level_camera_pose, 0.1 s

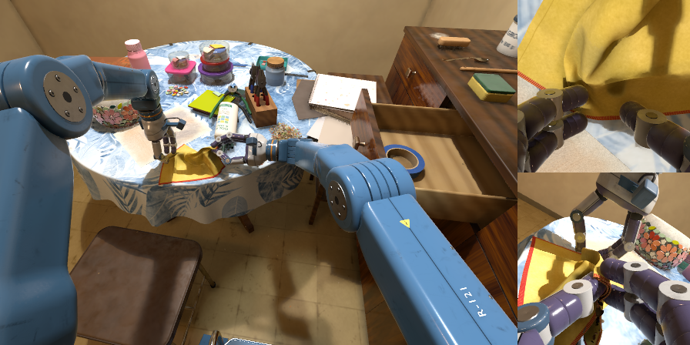R -120 481 527, -98 11 18, 9 -55 83, 0, tips 0 -6 147, 12 5 148, -12 6 148. L -285 529 552, 0 100 2, -6 2 -100, 23, tips 0 21 145, 12 -20 147, -12 -20 147. Head 9 47. Camera 1320, 0 74 67, 100 0 0
R470620382402511518509445583000t500500500i500500500m500500500 L429632388500600502494502400023t500500500i500500500m500500500 E500500

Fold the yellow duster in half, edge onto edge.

Rt500520490i500485493m500485493 L429636388500600503494503400023t500499500i500501500 E499500
